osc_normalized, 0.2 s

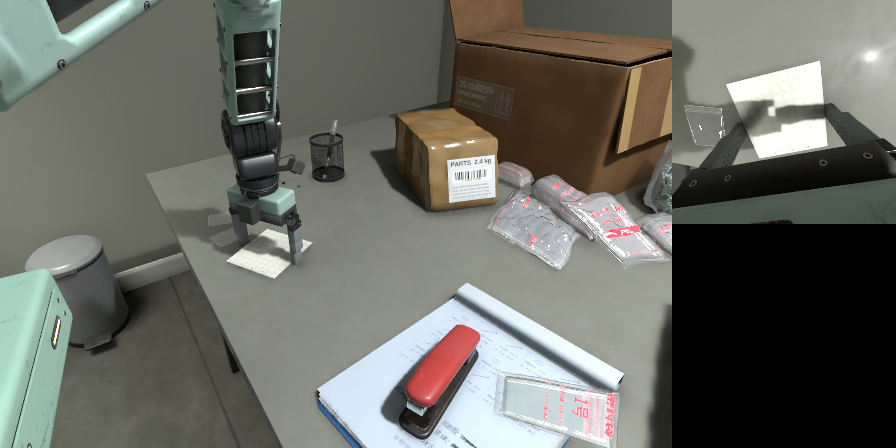R 524 300 12, 0 0 -100, 61 -80 0, 110. Camera 413 -331 443, 31 79 -52, 92 -39 -5

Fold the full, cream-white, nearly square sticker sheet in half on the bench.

[-0.009, 0.005, 0.004, 0.000, 0.000, 0.000, -0.82]
